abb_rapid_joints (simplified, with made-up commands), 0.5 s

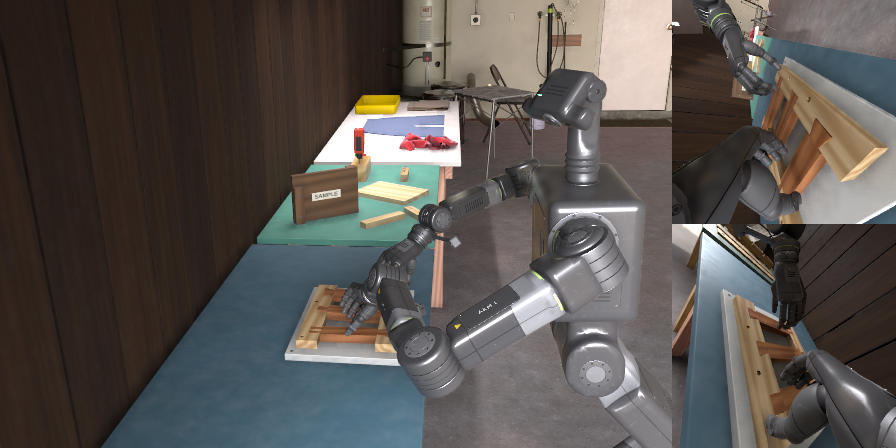R joints 10 79 -28 121 75 -29 -18, 402 -286 61, 25 6 -97, 64 74 21, 51, tips 16 13 124, 21 80 125, 4 80 125, -12 81 122, -28 83 110. L joints 61 20 -77 99 42 -49 -22, 487 -81 63, 57 -3 -82, 2 100 -3, 53, tips 14 -13 124, 21 -81 125, 4 -81 125, -13 -80 121, -27 -82 110. Torso joints 288. Base. Camera 275 1369 842, 15 -93 -34, -99 -15 -4
T_ROB_R: MoveAbsJ [9.9,79.1,-28.4,120.7,74.9,-28.5,-18.0], v10, fine, tool0;
T_ROB_R: g_MoveTo 51.4;
T_ROB_R: Set_thumb [15.8,13.4,123.9];
T_ROB_R: Set_index [20.5,79.5,125.3];
T_ROB_R: Set_middle [4.0,80.2,125.3];
T_ROB_R: Set_ring [-12.0,80.8,121.8];
T_ROB_R: Set_little [-27.6,82.7,109.6];
T_ROB_L: MoveAbsJ [61.2,19.8,-76.5,99.0,41.9,-49.1,-22.4], v10, fine, tool0;
T_ROB_L: g_MoveTo 53.1;
T_ROB_L: Set_thumb [14.4,-13.0,124.1];
T_ROB_L: Set_index [20.9,-81.4,125.3];
T_ROB_L: Set_middle [4.2,-80.8,125.0];
T_ROB_L: Set_ring [-12.9,-80.5,121.3];
T_ROB_L: Set_little [-27.3,-82.3,109.6];
Set_torso [287.8];
Set_base [0.0,0.0,0.0];

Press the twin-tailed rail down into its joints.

T_ROB_R: MoveAbsJ [8.6,78.0,-29.6,119.1,75.8,-25.8,-20.8], v20, fine, tool0;
T_ROB_R: g_MoveTo 57.4;
T_ROB_R: Set_thumb [19.5,7.5,124.9];
T_ROB_R: Set_index [20.5,79.6,125.3];
T_ROB_R: Set_middle [4.1,79.4,125.3];
T_ROB_R: Set_little [-27.6,82.0,109.6];
T_ROB_L: MoveAbsJ [57.3,26.1,-76.4,110.1,37.0,-51.9,-18.1], v150, fine, tool0;
T_ROB_L: g_MoveTo 52.7;
T_ROB_L: Set_thumb [14.6,-12.2,124.1];
T_ROB_L: Set_index [21.2,-80.1,125.3];
T_ROB_L: Set_middle [3.7,-81.5,125.0];
T_ROB_L: Set_ring [-12.8,-80.7,121.3];
T_ROB_L: Set_little [-27.2,-82.4,109.6];
Set_base [-0.2,0.0,0.0];
